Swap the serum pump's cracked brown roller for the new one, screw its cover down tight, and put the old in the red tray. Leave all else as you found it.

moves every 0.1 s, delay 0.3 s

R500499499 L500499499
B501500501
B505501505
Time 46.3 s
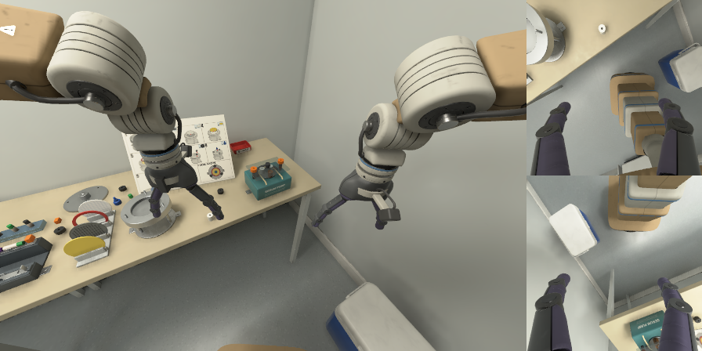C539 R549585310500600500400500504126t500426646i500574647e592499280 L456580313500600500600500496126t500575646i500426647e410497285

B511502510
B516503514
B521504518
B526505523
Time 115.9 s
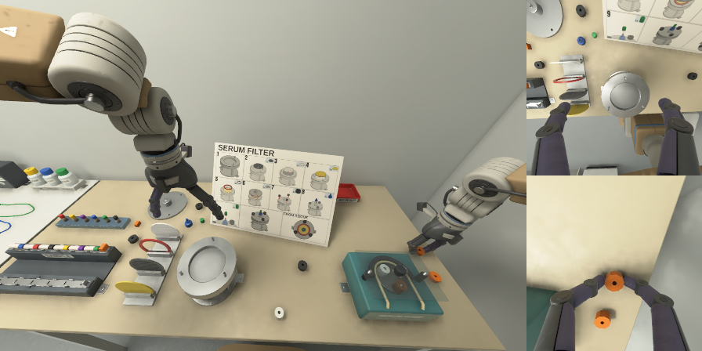C539 R624633320500600500599500511025t500479646i500521647e624533272 L456580313500600500600500496126t500575646i500426647e410497285

R499497499
R499492499
R499484499i500499500
R499471498500501500500t500507498i500489497e502492496
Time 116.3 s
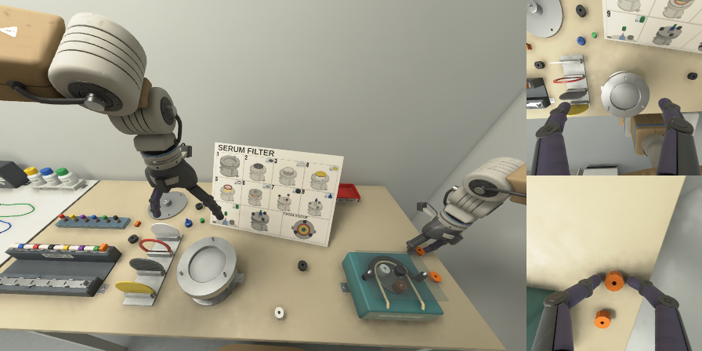C539 R624633320500600500599500512038t500472646i500527647e624533272 L456580313500600500600500496126t500575646i500426647e410497285

R498459498500502500500t500503500i500497500
R498452498500502500500t500510498i500486496
R497449498499502500500t500498501i500502501
R492450495499502500500t500498501i500504501
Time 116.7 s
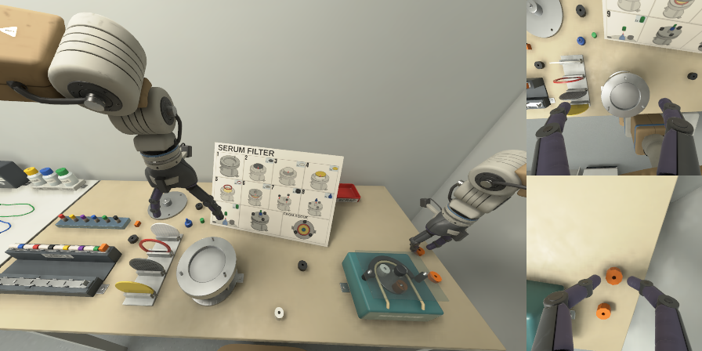C539 R624627320500600501599500511035t500473645i500525646e625531270 L456580313500600500600500496126t500575646i500426647e410497285

R484454491499503500500
R474464484e497477491
R465475478499502500500e497478490
R459486475499502500500e499485491
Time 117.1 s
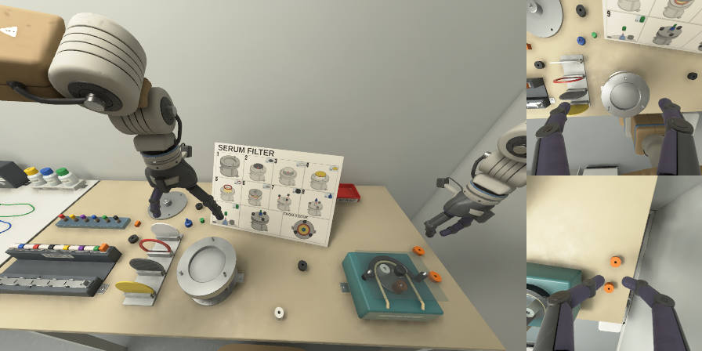C539 R623606319500600501600500508028t500476645i500521646e626521266 L456580313500600500600500496126t500575646i500426647e410497285

R456494474499503500500
R455498473
R455500473500502501500
R457500474500502501500
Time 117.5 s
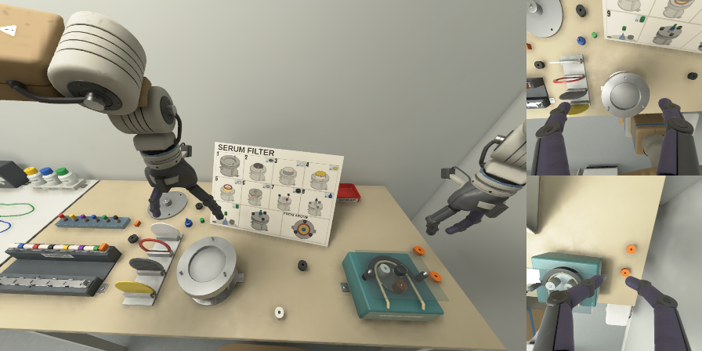C539 R610595311501600501600499505032t500475646i500524646e626513261 L456580313500600500600500496126t500575646i500426647e410497285

R459501475499503501500
R467503480
R475505485499502501500
R485507490
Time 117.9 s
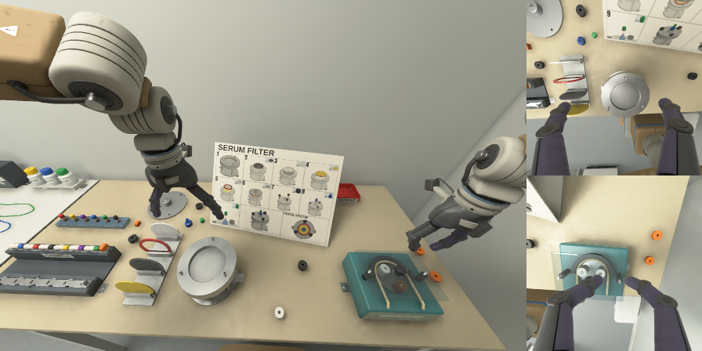C539 R591595300501600501600499501032t500475646i500524646e625511261 L456580313500600500600500496126t500575646i500426647e410497285

R492507495500501501500
hold
R499500499
hold
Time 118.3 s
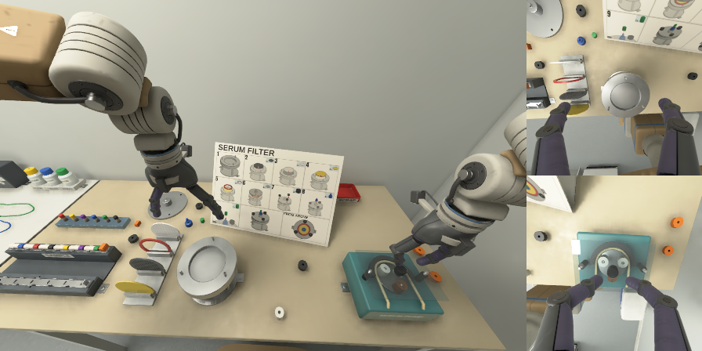C539 R581597294501600500600499498032t500475646i500524646e622511265 L456580313500600500600500496126t500575646i500426647e410497285

hold
hold
hold
R500499499
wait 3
R500503498
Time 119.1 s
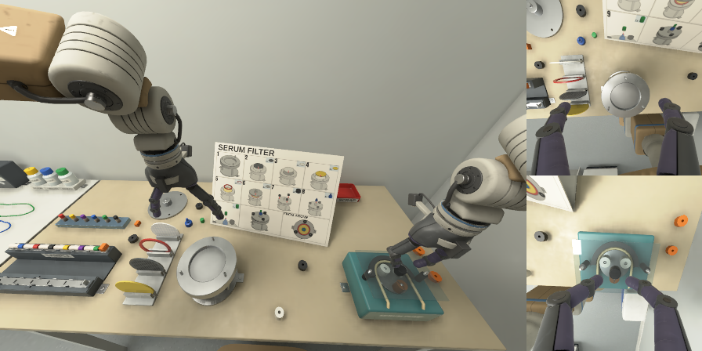C539 R581598294500600500600500498032t500475646i500524646e623511265 L456580313500600500600500496126t500575646i500426647e410497285

R500508498
R500512499
R500513499e499505505
R500510499500501500500
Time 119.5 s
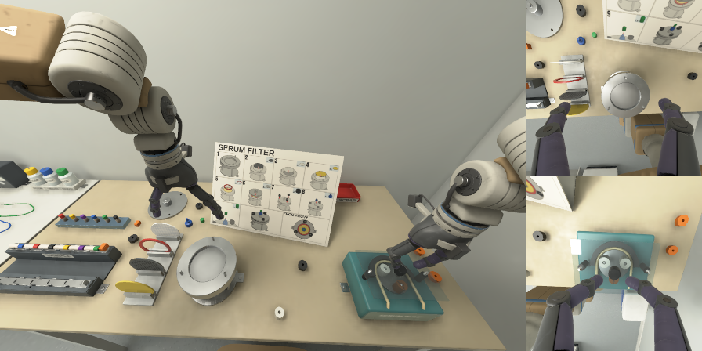C539 R581600293500600500600500498032t500475646i500524646e623512265 L456580313500600500600500496126t500575646i500426647e410497285

R499506499t500504500i500496500
R499503499
Rt500505500i500496500
R499499499t500504500i500496500
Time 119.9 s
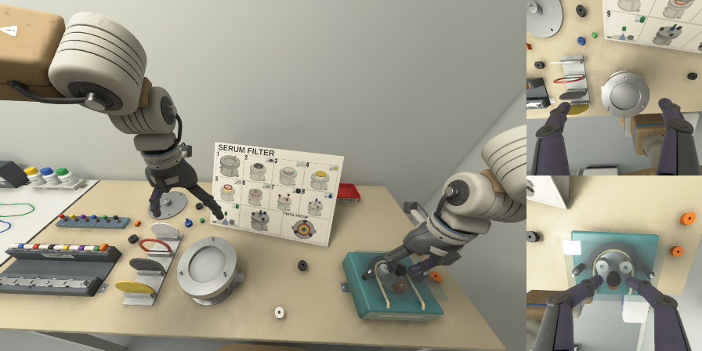C539 R581605293500600500600500497032t500475646i500524646e623514267 L456580313500600500600500496126t500575646i500426647e410497285

Rt500504500i500496500
Rt500504500i500496500
Rt500505500i500496500
Rt500504499i500493498
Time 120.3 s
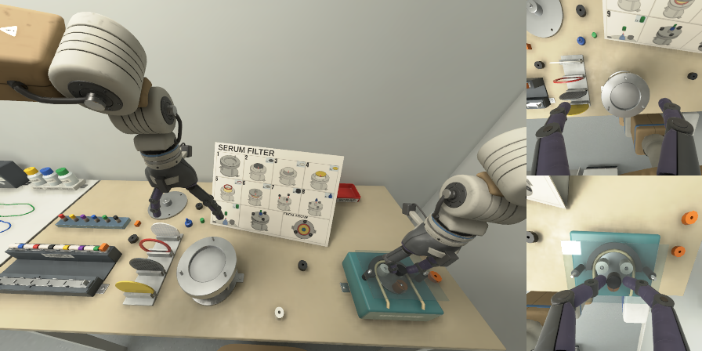C539 R581606294500600500600500497022t500481646i500519646e623515268 L456580313500600500600500496126t500575646i500426647e410497285

Rt500512495i500482492
R500498499t500519490i500471485
R500492499t500520490i500470485
R500485500t500521490i500470485
R500480503
R502479510
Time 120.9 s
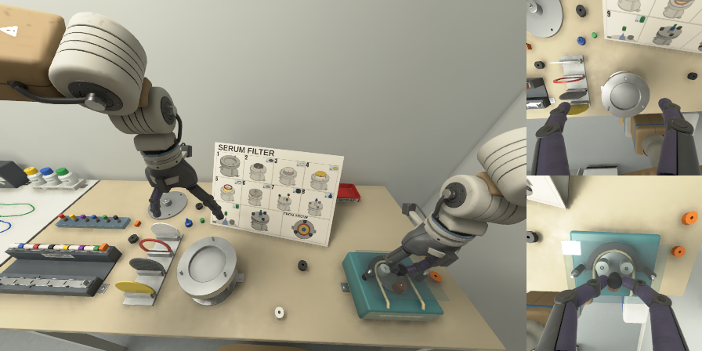C539 R581605293500600500600500497015t500484645i500516646e623515267 L456580313500600500600500496126t500575646i500426647e410497285

R505484524
R507490538
R509495546
R510499548e478499522
